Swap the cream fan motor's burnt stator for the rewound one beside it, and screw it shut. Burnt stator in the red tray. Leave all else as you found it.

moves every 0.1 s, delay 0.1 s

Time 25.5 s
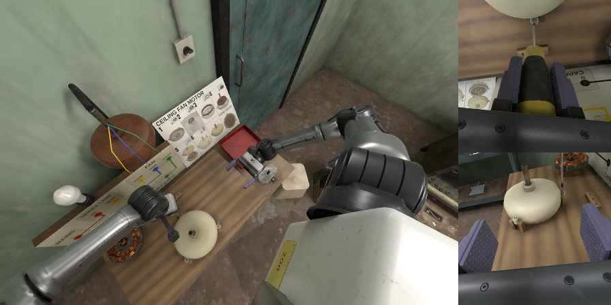C565 R509669301428509432431500573094e607616333 L448664268500600500410500457029e412581205

L499507500
L500510500
L500509500
L500506500
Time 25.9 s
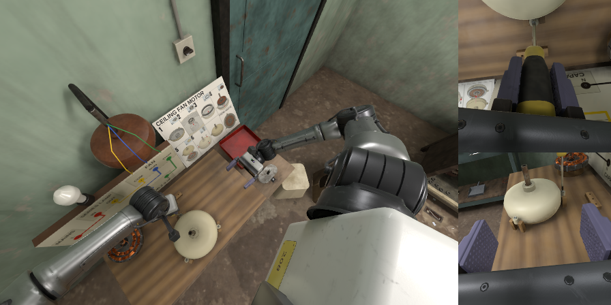C565 R509669301428509432431500573094e607616333 L448667268500600500410500457029e413582205

hold
hold
L500502500500476500500
L500502500500452500500
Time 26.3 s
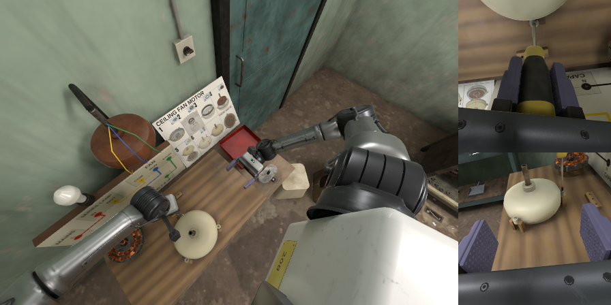C565 R509669301428509432431500573094e608616333 L448668268500600500411500454029e413583205

L500502500500441500500e500511495
L500502500501440500500
L500502500501440500500
L500502500501440500500
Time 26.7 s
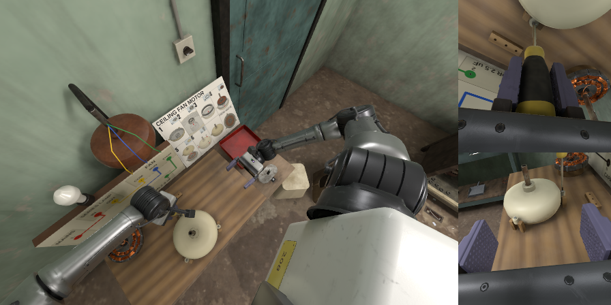C565 R509669301428509432431500573094e608616333 L448668268500600499474499403029e413587203

L500502501501439500500
L499502501501439500500
L499502501501439501500
L499502501501439501500e502514493
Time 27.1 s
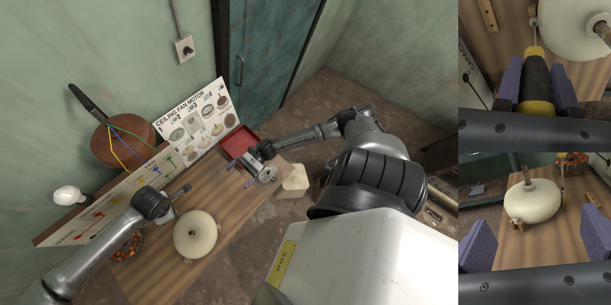C565 R509669301428509432431500573094e608616333 L448667268500600499557499418029e413593200

L499502501501439501500
L498502501501439501500
L498502500501439501500
L498502500501439501500
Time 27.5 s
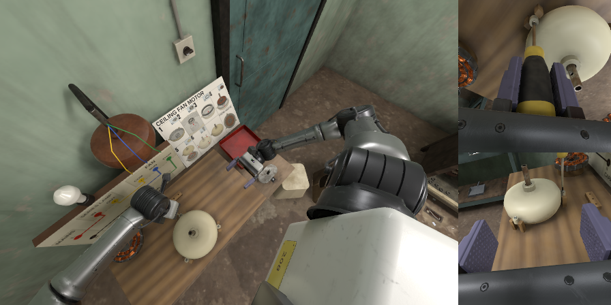C565 R509669301428509432431500573094e607616333 L448668268501600499600499491029e414599198

L498502500501439501500
L498502500500439501500e505515494
L498502500500439501500
L498502500500439502500
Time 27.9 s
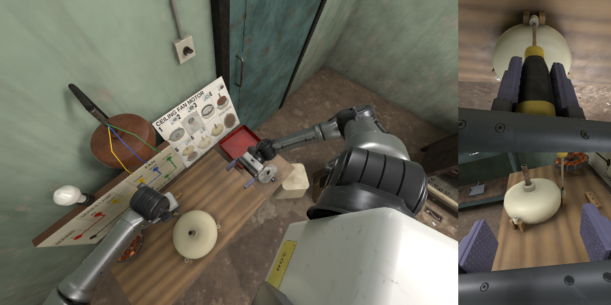C565 R509669301428509432431500573094e607616333 L448668268501600499571500570029e416606195

L499502500500439502500
L498502499500439501500
L498502499500440501500
L498502499500444501500
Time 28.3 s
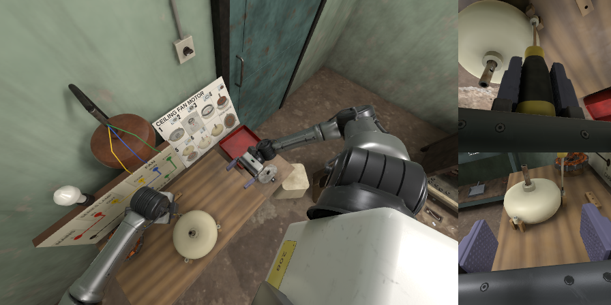C565 R509669301428509432431500573094e607616333 L448668268501600500493500600029e419613192

L499498499500463501500
L499494499500489501500
L498494500500521500500
L499497501500545500500e489481505
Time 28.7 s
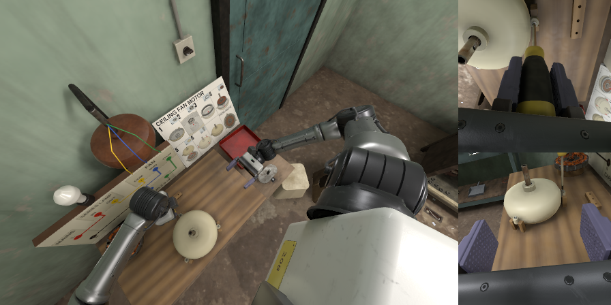C565 R509669301428509432431500573094e607616333 L447666268500600500457500590029e422618191

L500499500500557500500
L500499500500560500500
L500499500500560500500
L500500500500560500500
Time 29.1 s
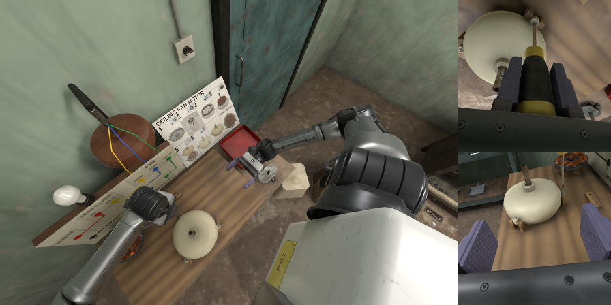C565 R509669301428509432431500573094e608616333 L447666268500600500536500593029e418610193

L500500500500560500500
L500500500500559500500
L500499500500559500500
L500499500500560500500
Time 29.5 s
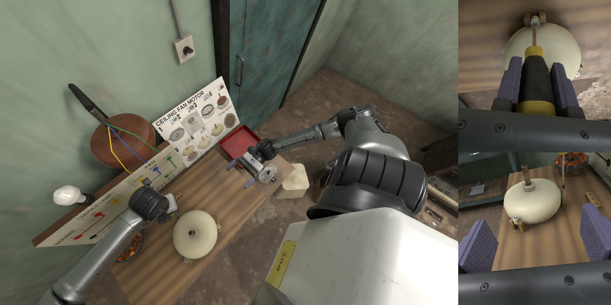C565 R509669301428509432431500573094e608616333 L447666268500600500594500533029e415603195

L500499500500560500500e496481508
L500500501500560500500
L500500500500560500500
L501500500500559500500
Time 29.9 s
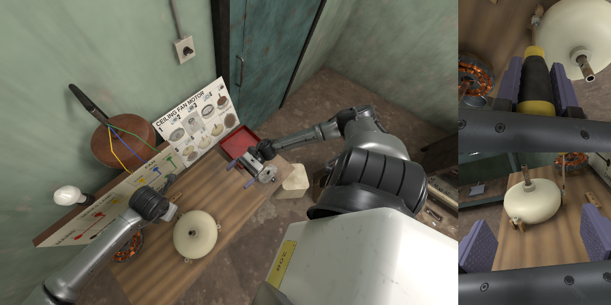C565 R509669301428509432431500573094e607616333 L447666268500600500586500449029e413596198

L501499500500560500500
L500499500499560500500
L499500500499559500500
L500500500500560500500
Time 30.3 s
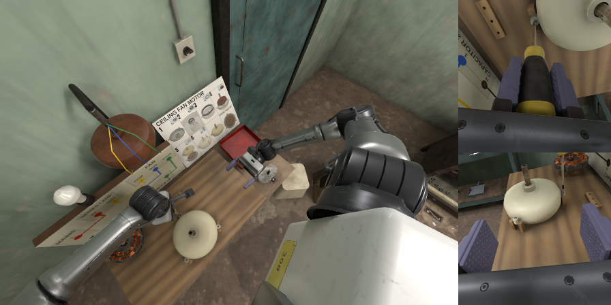C565 R509669301428509432431500573094e607616333 L448666268500600500517500401029e413591200

L500500500500560500500
L500499500500560500500
L500499500500560500500e500485507
L500500499500556500500
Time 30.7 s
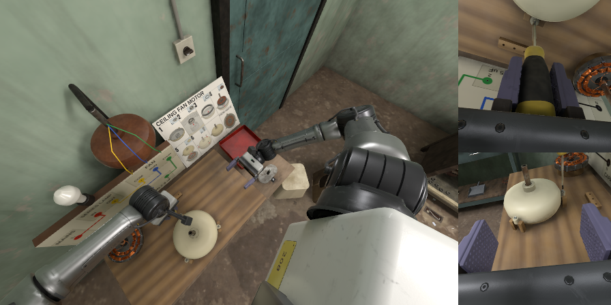C565 R509669301428509432431500573094e607616333 L448666268500600500435500424029e413586203

L500504500500535500500
L500508500500514500500
hold
hold
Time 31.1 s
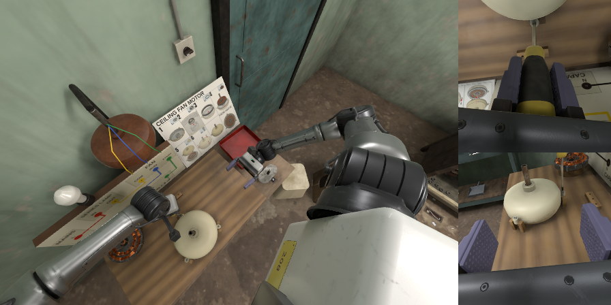C564 R508671301427509433432500574094e607617331 L446669269500600500409500459029e411585206

hold
L500502500500475500500
L500502500500451500500
L500502500500440500500
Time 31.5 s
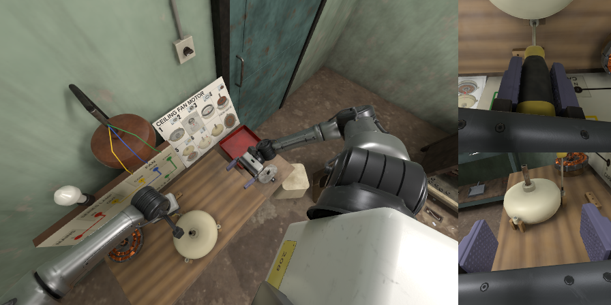C564 R508671301427509433432500574094e607618331 L446669269500600500414500448029e411586206

L500502500500440500500
L500502500501439500500
L499502500501439500500e500512493
L499502500501439500500
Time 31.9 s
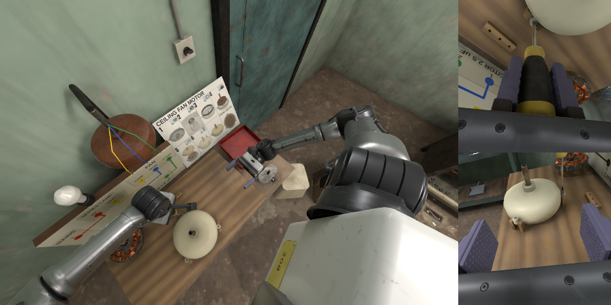C564 R508671301427509433432500574094e607617331 L446669269499600499494499400029e411591203

L499502501501439500500
L500502501501439500500
L499502501501438501500
L499502501501439501500
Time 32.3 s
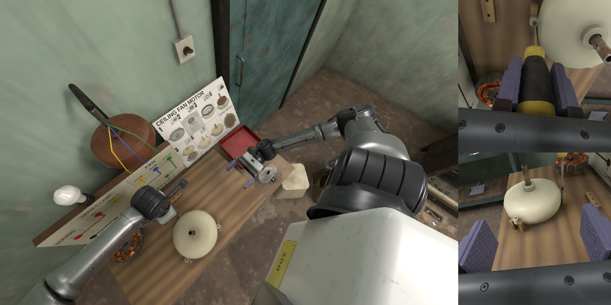C565 R509669301428509432431500573094e607616333 L448668268500600499573499432029e414595200

L499502500501439501500
L499502500502439501500
L498502500501438501500
L498502501501439501500e505516493
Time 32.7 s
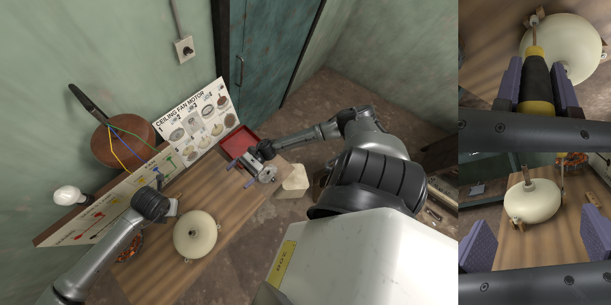C565 R509669301428509432431500573094e607616333 L448668268500600499599500512029e415602196

L498502501501439501500
L498502500501439501500
L498502500501438501500
L498502500500438501500
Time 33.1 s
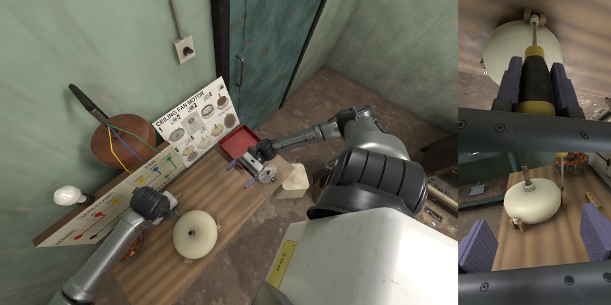C564 R508671301427509433432500574094e607617331 L446669269501600500556500583029e415610195

L498502500500439501500
L498502500500439501500e509518495
L498502500500443501500
L498498499500463501500
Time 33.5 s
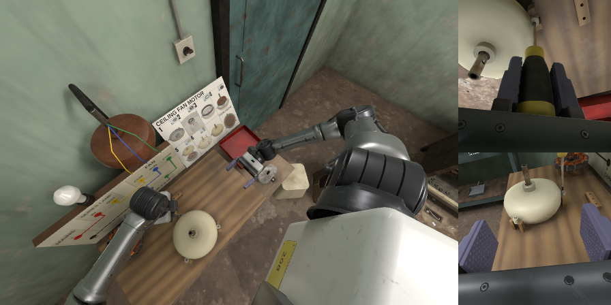C565 R509669301428509432431500573094e607616333 L448668268501600500472501596029e421616191

L499494499500488501500
L498494500500520501500
L499497501500546501500
L500499501500558500500
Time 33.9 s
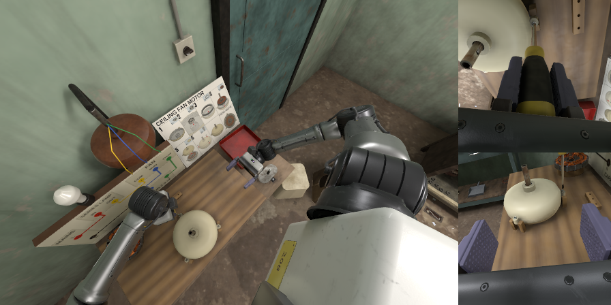C565 R509669301428509432431500573094e607616333 L447666268500600500473500596029e422617191

L500499500500559500500
L500500500500559500500
L500500500500559500500
L500499500500559500500e492480507
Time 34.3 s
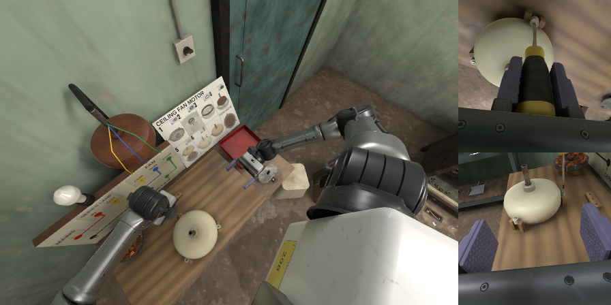C565 R509669301428509432431500573094e607616333 L447666268500600500555500584029e418610193

L500499500500560499500
L500499500500560500500
L500500500500560500500
L500500501500560500500
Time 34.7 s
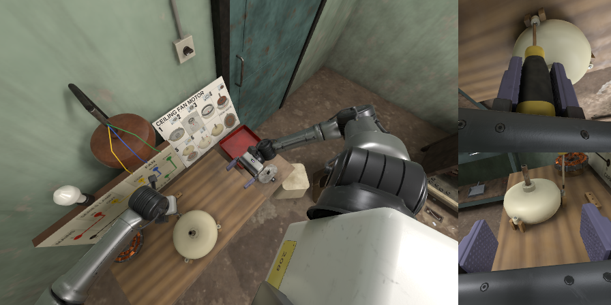C565 R509669301428509432431500573094e608616333 L447666268500600500599500512029e415602195

L500500501500560500500
L500499500500560500500
L501499499500560500500
L500500500500559500500
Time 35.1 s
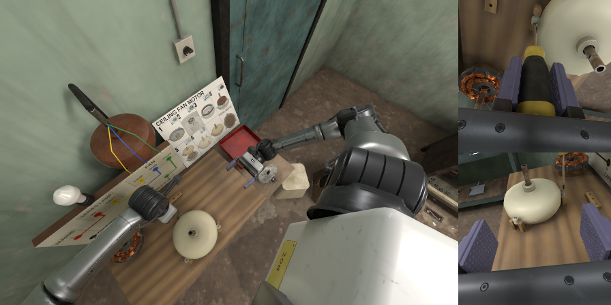C565 R509669301428509432431500573094e608616333 L447666269500600500580500440029e413596198

L500500500499559500500e499484509
L499499500500560500500
L500499500500560500500
L500500500500560500500
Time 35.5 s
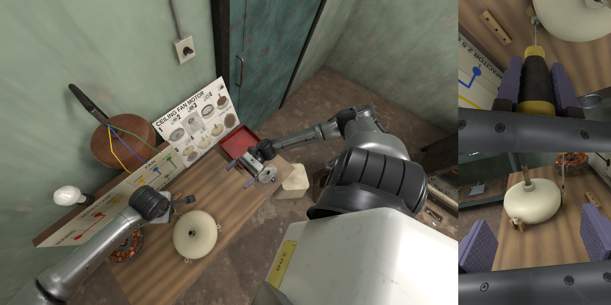C565 R509669301428509432431500573094e607616333 L447666269500600500495500400029e413590201

L500500500500560500500
L500500500500560500500
L500500500500555500500
L500504500500536500500
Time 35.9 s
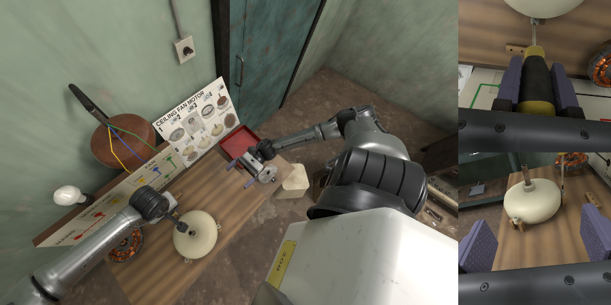C565 R509669301428509432431500573094e607616333 L448666268500600500421500439029e412585203

L500507500
L500506500
L500503500
hold
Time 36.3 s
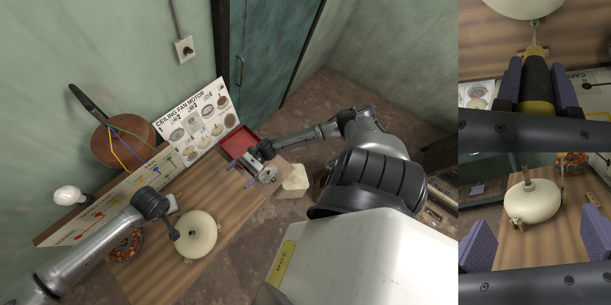C565 R509669301428509432431500573094e607616333 L447667269500600500410500457029e413585204

L500502500500500501500
hold
L500502500500496500500
L500502499500475500500
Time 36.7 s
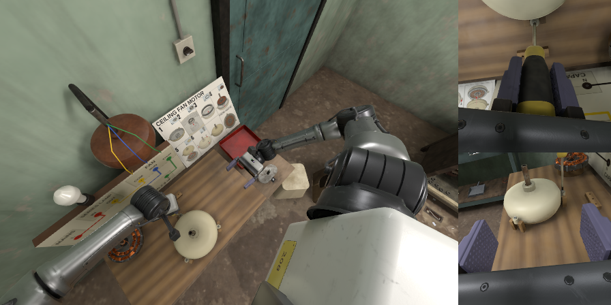C565 R509669301428509432431500573094e607616333 L448667269500600500410500457029e413584204

L500502499500453500500e500508496
L500502499500442500500
L500502500500440500500
L500502500500439500500
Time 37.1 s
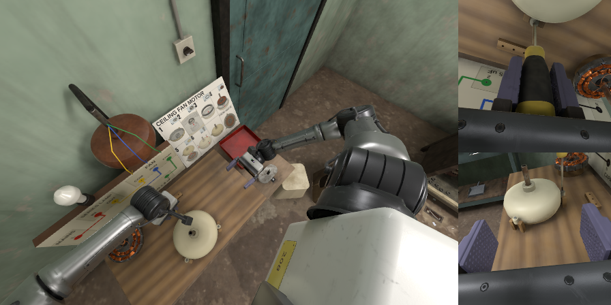C565 R509669301428509432431500573094e608616333 L448667268500600500454500411029e413587203

L500502500501439500500
L500502500501439500500
L500502500501438500500
L500502501501439500500
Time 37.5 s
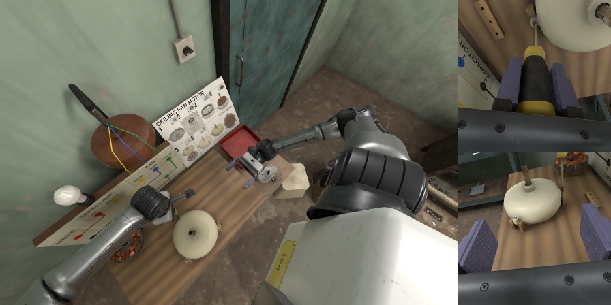C565 R509669301428509432431500573094e607616333 L448667268500600499538499407029e413593200

L499502501501439500500
L499502501501439500500e502514492
L499502500501439501500
L499502501501439501500
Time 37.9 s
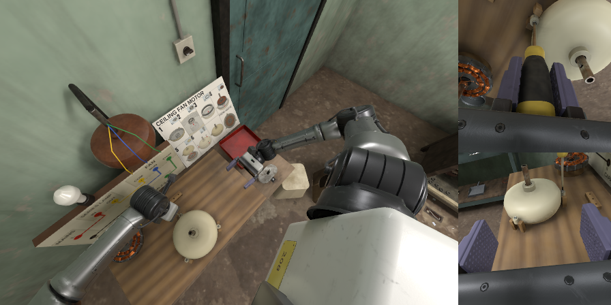C565 R509669301428509432431500573094e607616333 L448667268501600499595499469029e414599198

L499502501501439501500
L499502501501438501500
L499502500501438501500
L499502500501439502500
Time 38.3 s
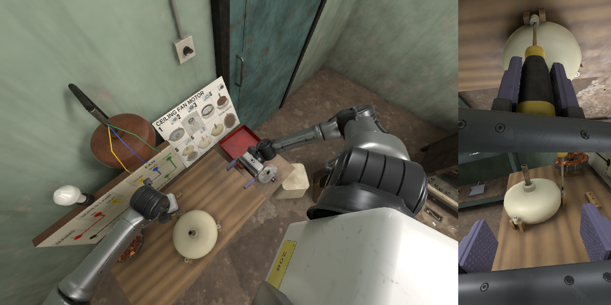C565 R509669301428509432431500573094e607616333 L448667268501600499585500553029e416606195

L498502500501439502500
L498502500501439501500
L498502500501439501500
L498502500500439501500e510518494
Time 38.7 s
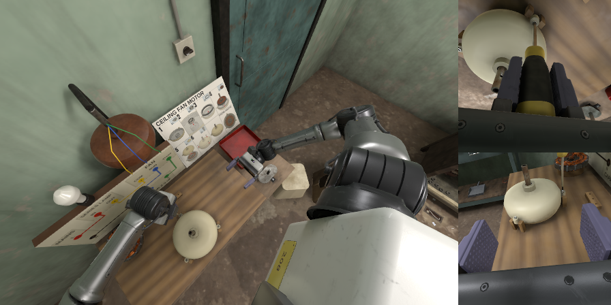C565 R509669301428509432431500573094e607616333 L448667268501600499514500599029e420614192

L498502500500443501500
L498498500500462501500
L498494499500488501500
L498494500500521501500
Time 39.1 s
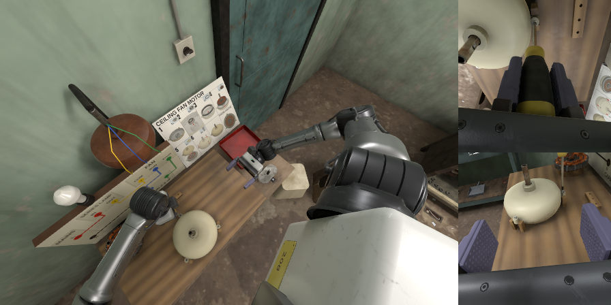C564 R508671301427509433432500574094e607617331 L446669269501600500454500589029e421622192

L499497501500546500500
L500499501500557500500
L500500500500559500500
L500500500500559500500
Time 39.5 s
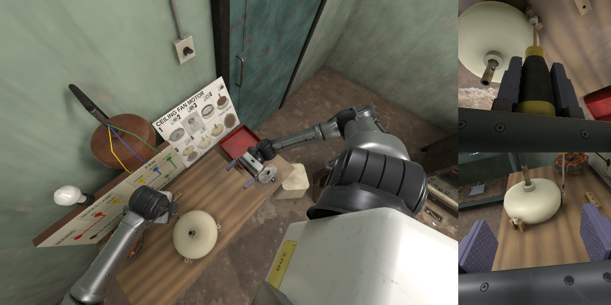C564 R508671301427509433432500574094e607617331 L446667269500600500516500599029e418616193

L500500500500560500500
L500499500500560499500
L500499500500560499500e492480506
L500499500500559500500
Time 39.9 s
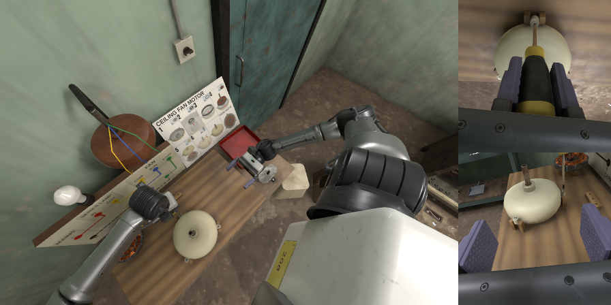C564 R508671301427509433432500574094e607617331 L446667269500600500586500551029e414609195

L500500500500560500500
L501500500500560500500
L501500500500559500500
L500499500500560500500
